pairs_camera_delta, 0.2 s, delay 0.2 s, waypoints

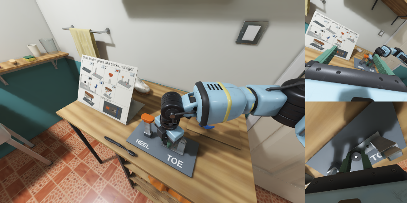R 59 174 472, -1 77 64, 60 51 -61, 29. L -360 33 230, 58 -46 67, 79 15 -59, 110. Base. Camera 465, 0 -77 -64

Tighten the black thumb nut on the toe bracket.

R: position x=+0 y=-1 z=+0 rotation rx=+0.0 ry=+1.2 rz=+1.1 grip=+13 | L: position x=+0 y=+0 z=+0 | base forward=+0 left=+0 turn_left=+0.0
